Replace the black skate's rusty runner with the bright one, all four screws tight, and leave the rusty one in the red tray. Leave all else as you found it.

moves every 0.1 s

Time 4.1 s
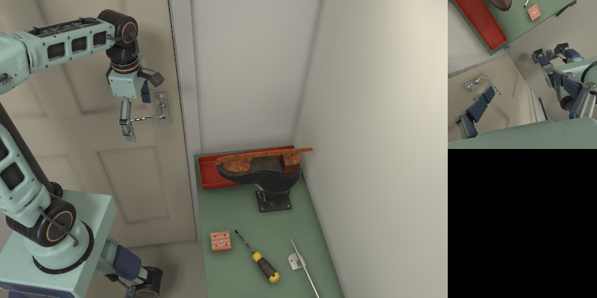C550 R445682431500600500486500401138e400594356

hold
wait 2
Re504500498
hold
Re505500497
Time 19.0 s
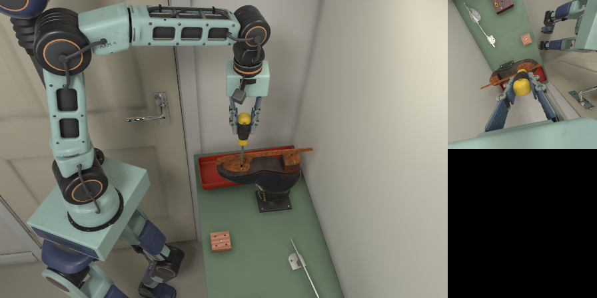C550 R516675419500600500400500499032e431596393

R500506501
R500505501
R500504500
R500504500
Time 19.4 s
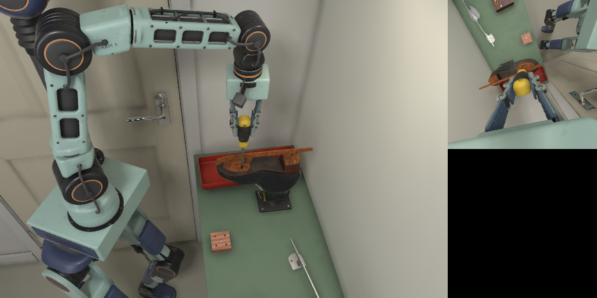C550 R516678419500600500400500498032e431596393

R500504500
R500504500500500500500
R500505500
hold
hold
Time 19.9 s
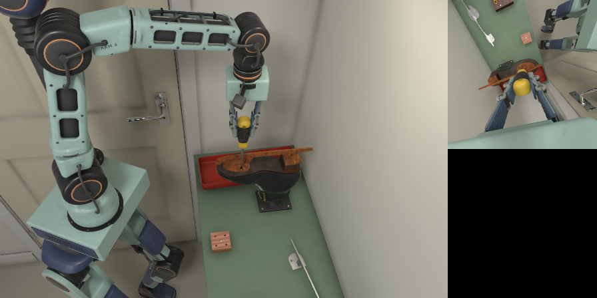C550 R515678419500600500400500499032e432596394

R501504500500493500500
R500504500500486500500
R500503500500484500500
R500503500500484500500
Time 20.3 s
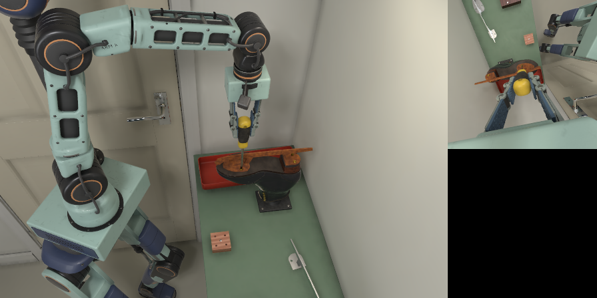C550 R515678419499600500402500482032e432596393

R500503500500484500500
R500503500500482500500
R500503500500474500500
R500503500500463500500
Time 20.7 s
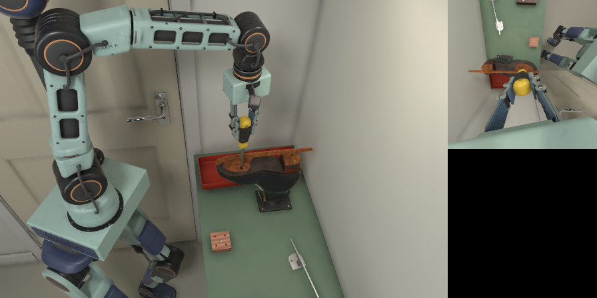C550 R515678419499600500412500453032e432596393

R500503499500454500500
R500503499500448500500
R500503499499445500500
R500503500499445500500
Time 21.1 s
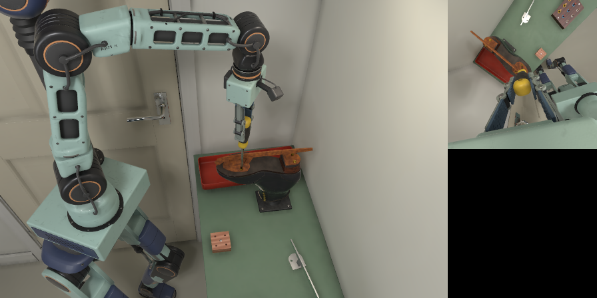C550 R515678419500600500466500406032e431596393

R500503499499445500500
R501503499500444500500
R501503499499445500500
R501503499499445500500
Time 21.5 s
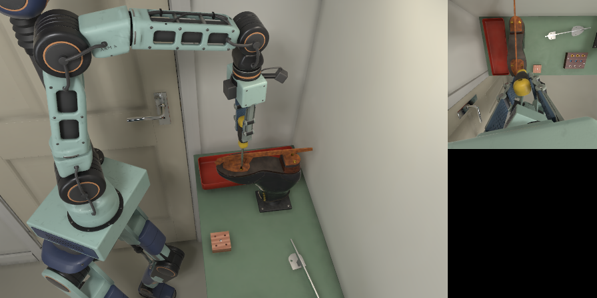C550 R515678419500600500547500412032e431596392

R501503499499445500500
R501503499499444500500
R500503499499445500500
R501503499499444499500
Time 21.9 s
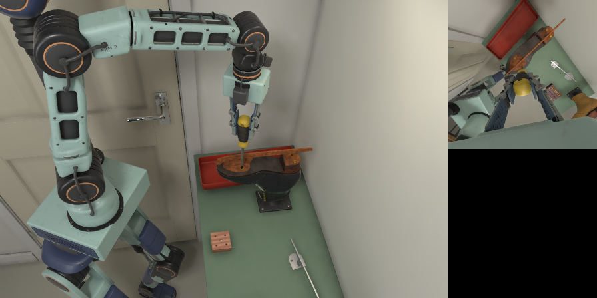C550 R515678419500600500597500474032e431596391

R501503499499444499500
R501503499499445500500
R501503499499445500500
R501503499499446499500
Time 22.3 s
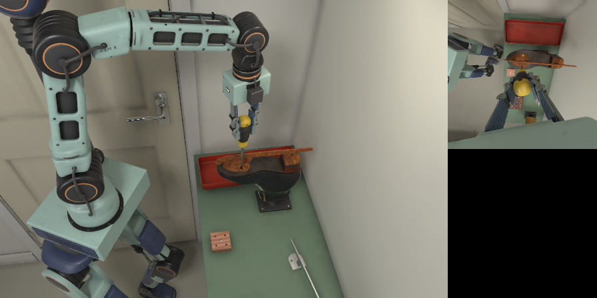C550 R516678419500600501583499555032e431596391

R501503500499451499500
R501503500499459500500
R501503500499476500500
R501503499500492499500
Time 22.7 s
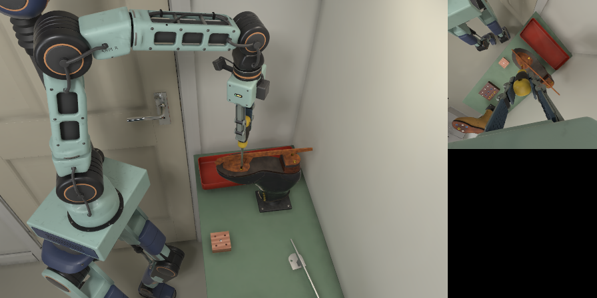C550 R516678419500600501540499592032e432596391

hold
hold
R501500500499501500500
R500498500499505500500
